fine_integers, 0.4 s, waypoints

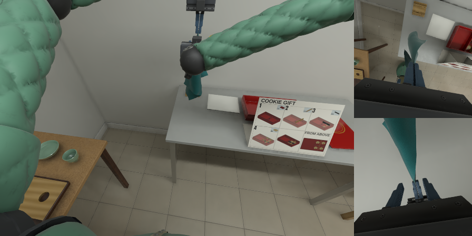R 799 25 1335, 99 0 -12, 0 100 0, 50. L 885 27 1364, 0 -1 -100, 0 -100 1, 2. Base. Head 9 46. Camera 147 12 1566, 68 10 -72, 15 -99 0
79909,2539,133477,53,16911,-21,5001,88451,2715,136389,31347,67,39,187,0,0,0,1492,7977

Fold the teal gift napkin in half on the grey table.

85387,2648,133499,29,16905,-7,5001,88387,2709,136412,31351,74,46,355,2,-3,-1,1479,7975
